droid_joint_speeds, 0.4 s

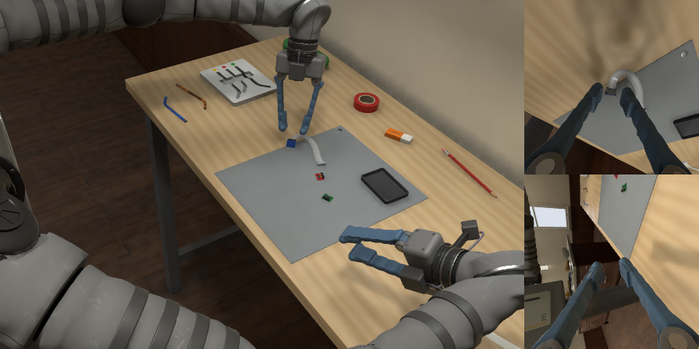R joints 55 40 -47 59 -99 123 -59, 556 -218 98, -29 86 -41, 35 -31 -89, 26. L joints 84 18 -92 40 -110 106 35, 672 176 42, -17 -20 -97, 74 -68 1, 30. Camera 110 -704 799, 36 66 -66, 89 -46 3

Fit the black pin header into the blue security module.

[0.00, 0.00, 0.00, 0.00, 0.00, 0.00, 0.00, 0.79, 0.00, -0.01, 0.00, -0.01, 0.00, 0.00, 0.00, 0.76]
